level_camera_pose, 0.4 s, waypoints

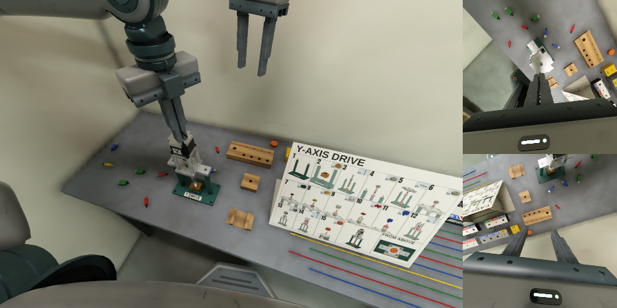R 56 210 490, -1 100 -1, -73 0 69, 60. L -122 288 299, 0 100 0, 74 0 67, 3. Base. Head 9 50. Camera 1397, 0 77 64, 100 0 0
R514553373499600499427500569060 L469572325500600500574500567003 B500500500 E500500

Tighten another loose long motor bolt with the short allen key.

L469573325500600500574500567000 E500499
